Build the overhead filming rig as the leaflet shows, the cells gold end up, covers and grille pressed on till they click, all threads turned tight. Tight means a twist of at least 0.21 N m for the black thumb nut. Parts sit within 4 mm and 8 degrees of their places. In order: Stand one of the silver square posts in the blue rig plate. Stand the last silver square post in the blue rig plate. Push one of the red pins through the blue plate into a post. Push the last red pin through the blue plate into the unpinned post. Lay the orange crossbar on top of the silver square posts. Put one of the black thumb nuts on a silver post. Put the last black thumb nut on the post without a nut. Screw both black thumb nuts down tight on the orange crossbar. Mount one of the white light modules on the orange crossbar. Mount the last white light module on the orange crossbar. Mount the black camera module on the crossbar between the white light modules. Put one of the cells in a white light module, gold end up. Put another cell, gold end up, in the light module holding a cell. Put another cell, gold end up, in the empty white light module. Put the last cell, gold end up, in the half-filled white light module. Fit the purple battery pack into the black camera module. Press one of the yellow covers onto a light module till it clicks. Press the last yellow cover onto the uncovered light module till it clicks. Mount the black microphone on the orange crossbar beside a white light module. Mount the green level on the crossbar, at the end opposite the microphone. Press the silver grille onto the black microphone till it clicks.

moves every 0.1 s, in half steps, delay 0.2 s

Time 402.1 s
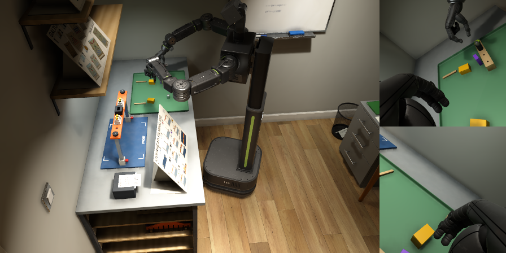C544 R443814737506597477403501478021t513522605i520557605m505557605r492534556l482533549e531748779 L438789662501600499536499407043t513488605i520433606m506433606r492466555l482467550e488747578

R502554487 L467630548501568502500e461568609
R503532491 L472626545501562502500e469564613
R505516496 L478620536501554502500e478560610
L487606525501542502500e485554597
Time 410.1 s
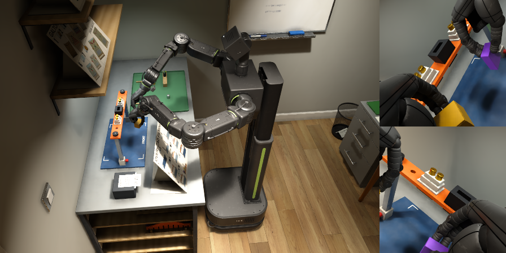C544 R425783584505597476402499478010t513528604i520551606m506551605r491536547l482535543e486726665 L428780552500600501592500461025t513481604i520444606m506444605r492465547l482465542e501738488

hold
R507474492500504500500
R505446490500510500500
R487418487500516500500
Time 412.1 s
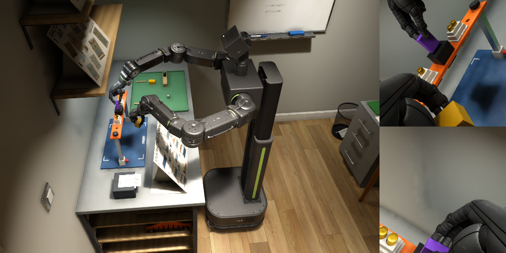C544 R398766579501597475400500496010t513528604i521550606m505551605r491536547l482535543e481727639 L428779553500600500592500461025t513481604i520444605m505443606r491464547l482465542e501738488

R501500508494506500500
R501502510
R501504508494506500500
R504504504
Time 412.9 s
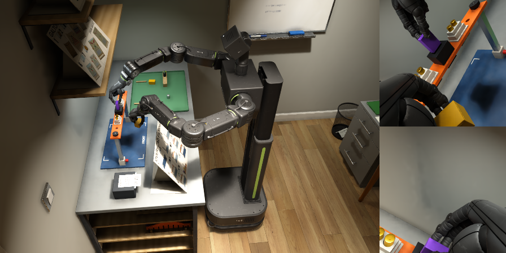C544 R398767580500596472400500499010t513528604i521550606m505551605r491536547l482535543e481727640 L428780553500600500592500461025t513481605i520444605m505444606r491464547l482465542e501738488

R504512502
R504514502
R504514500
R504514500
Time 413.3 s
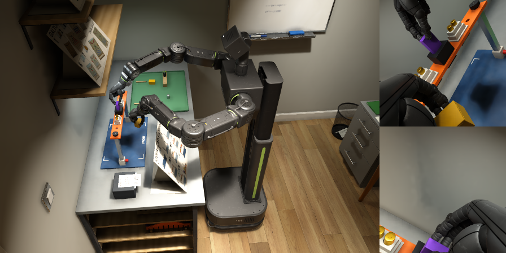C544 R398768580500596472400500499010t513528604i521550606m505551605r491536547l482535543e481728641 L428780553500600501592500461025t513481605i520444605m505444606r491464547l482465542e501738488

R504514502
R504514502
R504514502
R502512502t502510497i498494498
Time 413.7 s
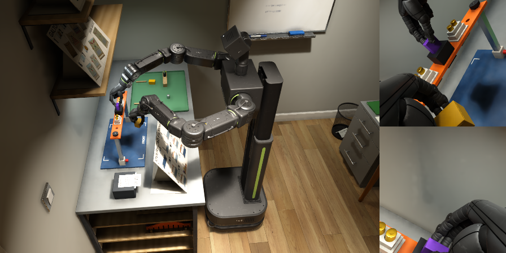C544 R398771580500596472400500499010t513528604i521550606m505551605r491536547l482535543e481729641 L428780553500600501592500461025t513481605i520444605m505444606r491464547l482465542e501738488

R502514502e497504490
R504514502
R504512502
hold
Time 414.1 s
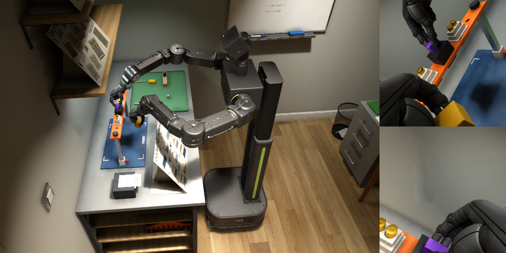C544 R398773580500596472400500499010t513528604i520550606m505551605r491536547l482535543e480730641 L428780553500600500592500461025t513481605i520444605m505444606r491464547l482465542e501738488

hold
hold
hold
hold
hold
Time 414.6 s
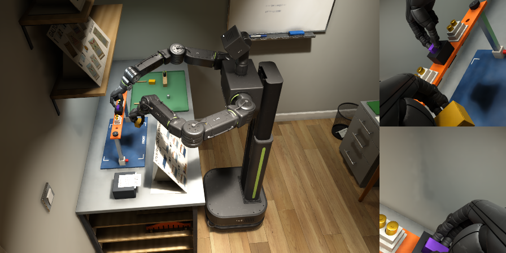C544 R398775580500596472400500499010t513528604i520550606m505551605r491536547l482535543e480730641 L428780553500600501592500461025t513481605i520444605m505444606r491464547l482465542e501738488

R504500502
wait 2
Rt501506498i500496498m500497499
R504500502500502498500t500501500i500499500m500499500
Rt500499500i500501500m500501500
R504500502500500500500t500499500i499502500m500502500
Rt500498500i500502500m500503500
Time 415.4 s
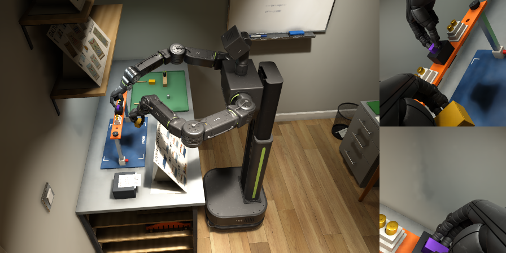C544 R398775580500596472400500500011t513527605i520551606m505551605r491536547l482535543e480730641 L428780553500600501592500461025t513481605i520444605m505444606r491464547l482465542e501738488

R502496502t500498500i500503500m500503500
R504484506t500495500i500505500m500507501r500500501l500499502
R503468512m500507501r501497503 L498496504500498500500
R507454521m500503501r500498505l501498504 L477484508500490500500
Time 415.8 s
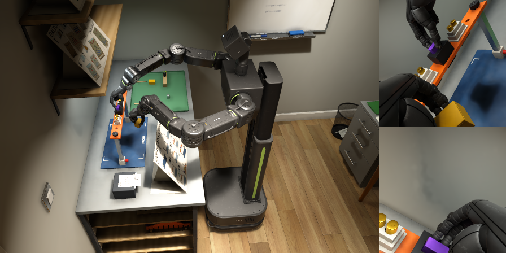C544 R398775580500596472400500499016t513525605i520554605m505554604r491536547l482535543e480730641 L428780553500600501592500461025t513481605i520444605m505444606r491464547l482465542e501738488

R512446529r500499503l500500503 L453468517500478500500
R522452552m500499500r500500502l500500503 L424448525498468500500
R533460573r500500502l500500502 L402432531498458502500
R540470583 L391426534498454502500
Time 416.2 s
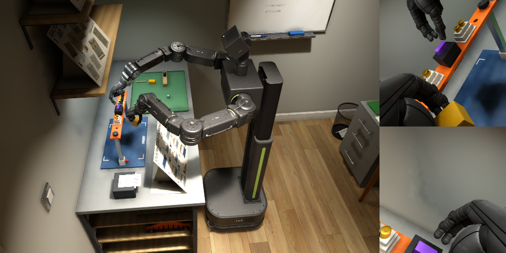C544 R399768583500596472400500499024t513521605i520557605m505558606r492534552l482534547e481728643 L424777554500600501594500467025t513481605i520444605m505444606r491464547l482465542e499737491

R542478581r500500502e526480584 L391430536498454502500
R537482567r500500502l500500501e523484566 L408458530500458502500
R529486550 L428490523500464504500
R518492529 L457516511500474504500
